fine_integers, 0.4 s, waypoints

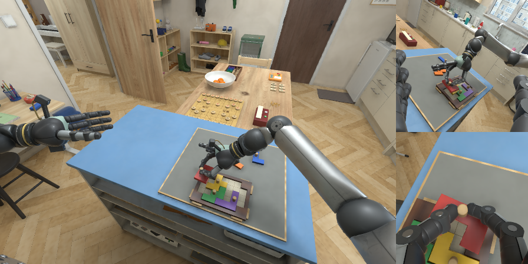R 537 114 953, -16 71 -69, 96 26 5, 7, tips 0 -13 144, 23 103 128, 0 12 146, -23 103 128. L 422 383 1195, 53 -85 -7, -78 -51 35, 126, tips 0 76 145, 23 -74 147, 0 -74 147, -23 -74 147. Camera 136 25 1493, 73 20 -65, 26 -96 0
53733,11411,95327,-14560,-19501,-6810,725,0,-1276,14409,2303,10322,12850,0,1219,14622,-2303,10322,12849,42200,38309,119486,17238,-5927,13172,12610,0,7575,14485,2303,-7410,14652,0,-7410,14652,-2303,-7410,14652

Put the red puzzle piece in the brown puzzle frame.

51858,9952,94043,-13250,-20176,-6198,0,0,576,13429,2303,10345,12828,0,-1873,12930,-2303,10346,12827,42194,38293,119464,17245,-5941,13176,12610,0,7575,14485,2303,-7410,14652,0,-7410,14652,-2303,-7410,14652
